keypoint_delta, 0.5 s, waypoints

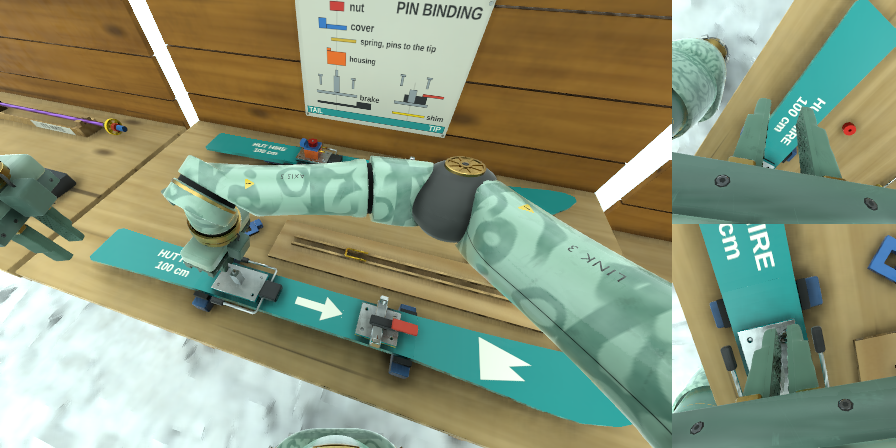R -210 421 241, -26 96 8, 31 0 95, 8. L -403 314 211, -1 100 1, -10 -1 99, 24. Base. Head 0 49. Camera 503, 0 78 62, 100 0 0

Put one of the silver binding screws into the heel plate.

R502501502503501509498501494 L501500501499501499499500499 B500500500
